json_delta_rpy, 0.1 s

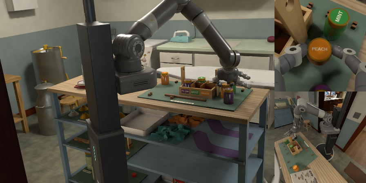R 671 70 94, 40 58 -71, 83 -55 1, 42, tips 0 -35 175, 30 123 158, 0 30 177, -30 123 159. Base. Camera -437 -1302 645, 35 88 -31, 92 -40 -8

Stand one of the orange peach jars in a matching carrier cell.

{"arm": {"grip": 0.17, "thumb": {"thumb_x": 0.0, "thumb_y": 1.6, "thumb_z": -0.7}, "index": {"index_x": 0.0, "index_y": -2.0, "index_z": 0.9}, "middle": {"middle_x": 0.0, "middle_y": -2.7, "middle_z": -1.6}, "ring": {"ring_x": 0.0, "ring_y": -3.2, "ring_z": 2.2}}}
